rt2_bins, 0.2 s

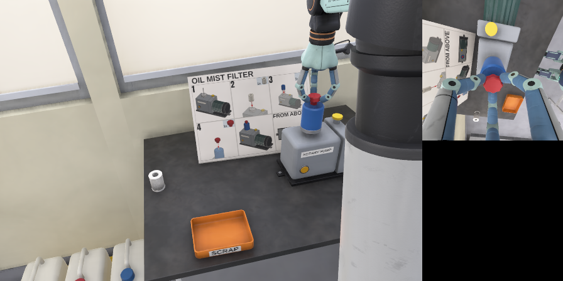R 527 -122 1009, 0 0 -100, -90 44 0, 30, tips 0 -22 146, 21 11 146, -20 11 146. Base. Camera -129 333 1408, 80 -18 -57, -28 -96 -8

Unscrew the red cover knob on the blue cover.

0 128 128 128 128 128 128 192 128 121 130 135 132 130 120 132 130 128 128 128
